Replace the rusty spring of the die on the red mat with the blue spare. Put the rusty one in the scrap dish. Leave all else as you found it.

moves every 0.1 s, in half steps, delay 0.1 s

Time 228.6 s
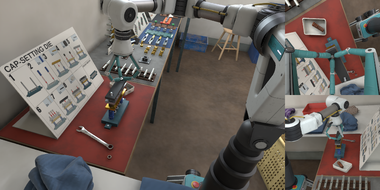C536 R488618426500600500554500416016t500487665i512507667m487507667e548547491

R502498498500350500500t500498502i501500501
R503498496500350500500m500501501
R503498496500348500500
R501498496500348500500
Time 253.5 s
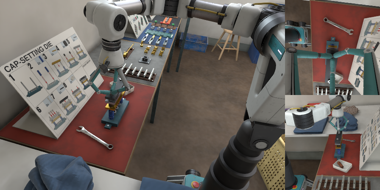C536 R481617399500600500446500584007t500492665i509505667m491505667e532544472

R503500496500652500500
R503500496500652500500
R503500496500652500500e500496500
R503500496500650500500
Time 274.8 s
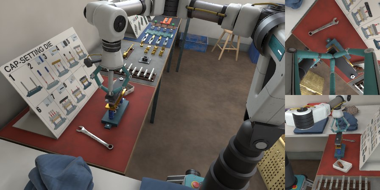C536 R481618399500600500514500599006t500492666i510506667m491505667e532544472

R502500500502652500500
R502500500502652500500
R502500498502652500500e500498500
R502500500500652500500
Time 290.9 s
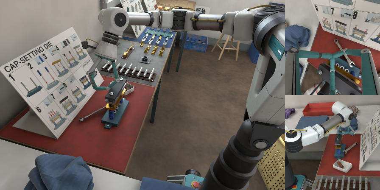C536 R464618405478588459534547582000t500494668i505502669m496502669e550565489

Ri495497497
hold
Rm504498498
hold
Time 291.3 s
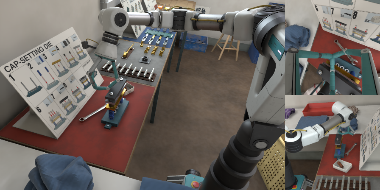C536 R464618405478588459534547582000t500493667i505502669m496502668e550565489

R499496496506492503500t500500499i498499498m501499498
R497492495515480505500t500493500i505504499m494504499
R491490494527458507500t500488500i512507499m487507499
R485486493539438509500t500488501i513508500m487508500
R483490493547424509500t500493500
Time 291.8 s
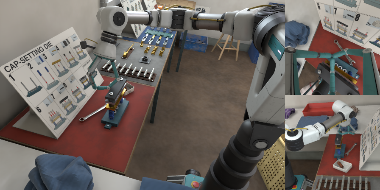C536 R464618405481591464521539590017t500484667i513507668m487507667e544561485

R481494490550416507500i503502500
R481502490548412503500
R481504492547410499500m501500500
R481506492544410494500i499500500
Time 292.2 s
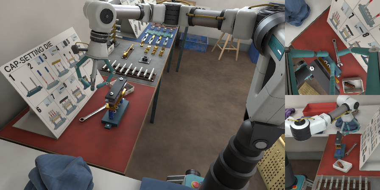C536 R461618405491598483474514595029t500479667i518510668m482510668e534553473

R481508492543410490500
R485522491535422488500
R489544494527440489500
R494566497516464493500
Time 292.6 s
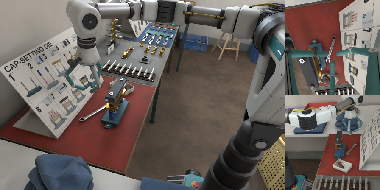C536 R458621405500600504432497573028t500479667i518510668m483510668e526549459

R498582498
R500588498
R502588498
R502576498
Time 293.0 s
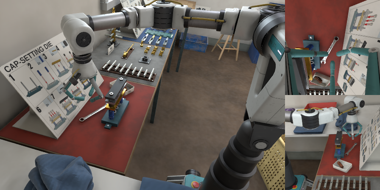C536 R458635406502600508424496564028t500479667i518510668m483510668e525555456

R502560498
R500540498
R503524496
R502512498
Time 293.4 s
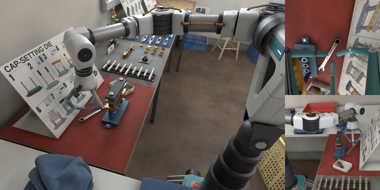C536 R458645406502600508424496565028t500479667i518510668m483510668e526560455

hold
R502500498
hold
hold
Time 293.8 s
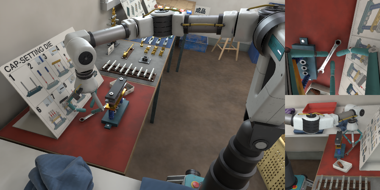C536 R458646406501600508424496565028t500479667i518510668m483510668e526560455

R499508496498498502500
R495518495493496505500
R493528495491494506500
R493530495491494506500
R497526495493496505500
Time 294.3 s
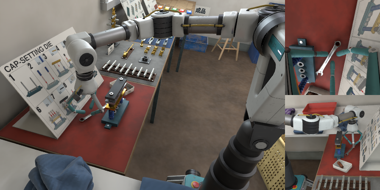C536 R457650405499600504422496563028t500479667i518510668m483510668e527563457

R499520496
R501514496
hold
hold
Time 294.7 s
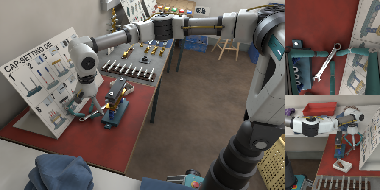C536 R456653404497600502422497562028t500479667i518510668m483510668e527565457

R502500498
hold
Rt500500501
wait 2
Rt500504501i495497500m504497500
hold
Rt500505500i495497500m504497500
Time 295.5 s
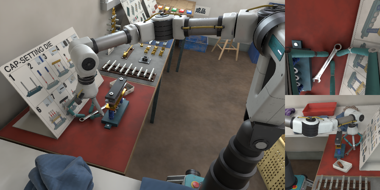C536 R456653404497600502422497562022t500482667i515509668m485509668e527565457

Rt500505500i495497500m504498500
Rt500500501m505498500
Rt500499500i495497499m505497500
Ri495496499m504497500
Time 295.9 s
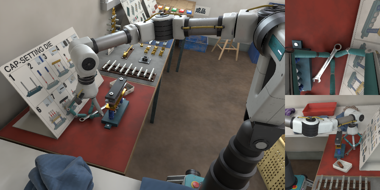C536 R456653404497600502422497562014t500485668i510507668m489507668e527565457

Ri495496499m504497500
Ri496497499m504497499
Ri495496499m505496499
hold
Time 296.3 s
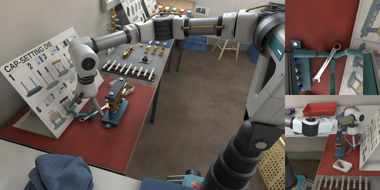C536 R456653405497600502422497562007t500484667i505504667m494504667e527565457

Ri499498499m501498499
Rt500505497i496496496m504496496
hold
R503498496t500505498
R503492496
R503488496
R502484498
R500486498
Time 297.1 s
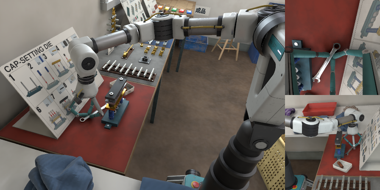C536 R456652404497600502422497562006t500485666i505504667m494504667e527564457

R500488498i495497497m505497497
Rt500504498i494497497m506497497
Rt500505497i493497496
Rt500506497i492496496m508496496
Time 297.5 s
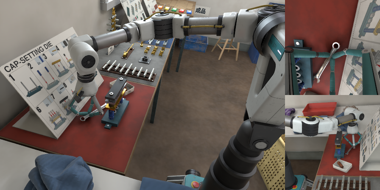C536 R456651404497600502422497562005t500485667i505502667m494503667e527564457

hold
Rt500507496i491495495m509495495
hold
Rt500509495i489495494m511494494
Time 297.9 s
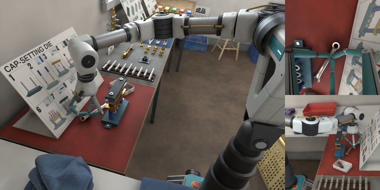C536 R456651404497600502422497562005t500485667i505502667m495503667e527564457

hold
R501496496t500510495i488494493m512493493
R498496487500496500500t500511494i488493493m512493493
R495494475500494500500
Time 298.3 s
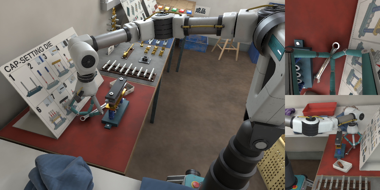C536 R456651404497600502421497562003t500485667i504502666m496502666e527564457

R491494464500490500500t500512493i487493492m513493492
R490492457500490500500
R488494455500490500500
R489494449500490498500
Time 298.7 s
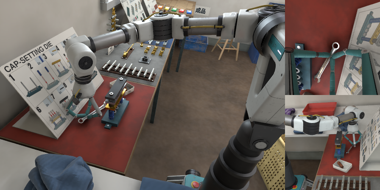C536 R454650399497600502418497558003t500485667i504502666m496502666e525563452

R488496443498490498500
R490496435497492495500
R489496431497494493500
R489498431497494493500
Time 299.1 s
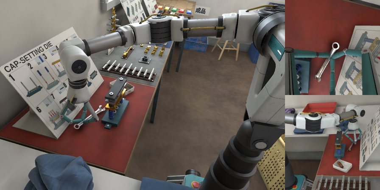C536 R452650389499600500416499554003t500485667i504502666m496502666e522563441

R489498431497494493500
R491500431495494493500
R492500435495496495500
R493504442495496495500
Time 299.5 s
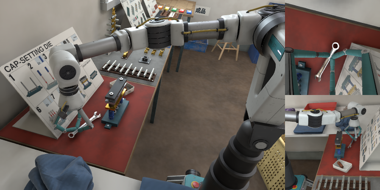C536 R450650378504600498414504551003t500485667i504502666m496502666e520564428

R495506460
R498510477
R500508492
R501506496
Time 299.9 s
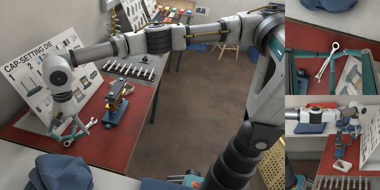C536 R449651372506600497413507549003t500485667i504502666m496502666e520564421

hold
R502500498
hold
hold
hold
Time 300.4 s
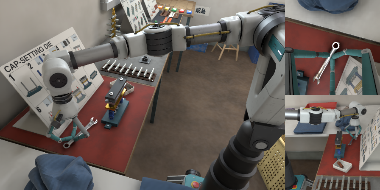C536 R449652372506600497413507549003t500485667i504502666m496502666e520565421

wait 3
Rt500510494i489494493m510494493
Rt500502497i500500497m500500497
Rt500494500i512507501m488507501
Rt500490501i517510502m483510502
Ri516509503
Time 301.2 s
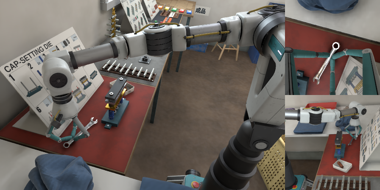C536 R449652372506600497413507549015t500482666i510506666m490506666e520565421

Ri507504501
Rm498501500
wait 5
R504492501
R507480505
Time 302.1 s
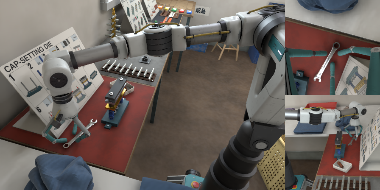C536 R449652372506600496413507549036t500475667i521512667m479512667e520565421

R515476519502498500500
R524480535502496502500
R532488547502496502500
R530494544502496502500
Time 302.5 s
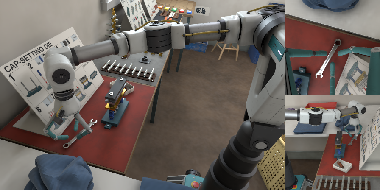C536 R451649375505600497413506548036t500475667i521512667m479512667e521564431

R524496535
R517496519502498500500
R510498510
R506498503
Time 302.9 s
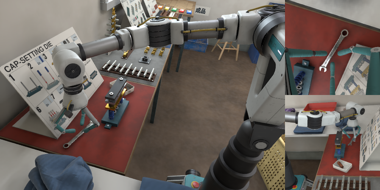C536 R455649381504600498412504547036t500475667i521512667m479512667e522564438

R504498503
hold
hold
hold
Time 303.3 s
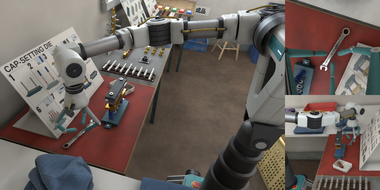C536 R455649382504600498412504547036t500475667i521512667m479512667e522564439

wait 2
R500508498500498500500
R500518498
R500524498
R500522498
R500516498
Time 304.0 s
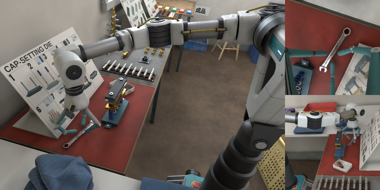C536 R455652382504600498411505546036t500475667i521512667m479512667e522565437

hold
R502504498
hold
hold
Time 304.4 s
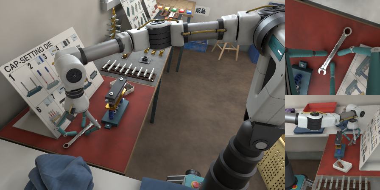C536 R455653382504600498411504546036t500475667i521512667m479512667e522566437

R502500498
Rm500500501
hold
Ri500500501
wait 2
Rt500505500i496498501m504498501
hold
R502500498t500505500i496498500m504498500
Rt500505500i496498500m504498500
Rt500505500i496498500m504498500
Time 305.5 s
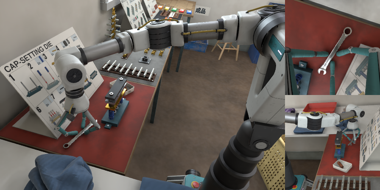C536 R455653382504600498411504546024t500482667i516510667m483510667e522566437

Rt500505500i496498500m504498500
Rt500499500i496498500m504498500
Ri496497500m504497500
Ri496497500m504497500
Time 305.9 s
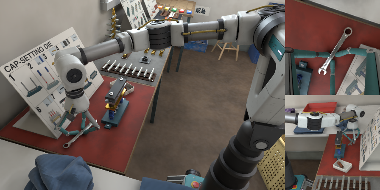C536 R455653382504600498411504546017t500484667i512508667m488508667e522566437

Ri496497500m504497500
Ri496497500m504497500
Ri496497500m504497500
Ri496497500m504497500
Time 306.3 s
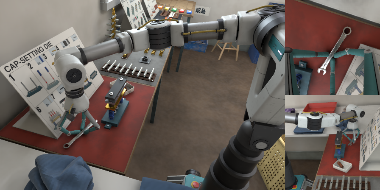C536 R455653382504600498411505546012t500482667i508505667m492505667e522566437

Ri496497500m504497500
Ri496497500m504497500
Ri499499499m501499499
Rt500505498i496497497m504497497
hold
R502496498t500505498
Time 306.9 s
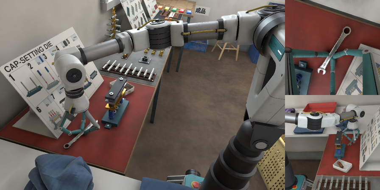C536 R455653382504600498411505546008t500483667i506504667m494504667e522566437

R502490498
R502484498i495496497
R502480498
R500478498t500503499m505497497
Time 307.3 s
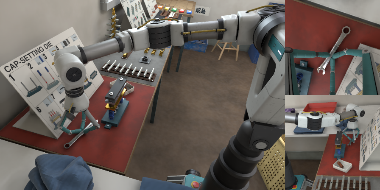C536 R455652382504600498411505546006t500484667i505503667m495503667e522565438

R500476498t500504498i494497497m506496497
R500480498t500505497i493497496m507496496
R502484498
R502490498t500507496i491496495m508496495
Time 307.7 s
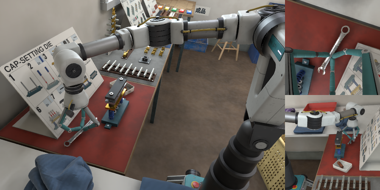C536 R455649382504600498411504546006t500484667i505502667m495503667e522564438

R502492498m509495495
Rt500508496i490495494m510495494
Ri489495494m511494494
Rt500509495i488494493m511494493
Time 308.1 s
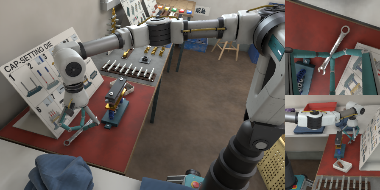C536 R455648382504600498411505546005t500484667i505502667m495503667e522563438

Rt500510495m512493493
Rt500511494i487494492m513493492
hold
R502494498t500512493i486493492m513492492
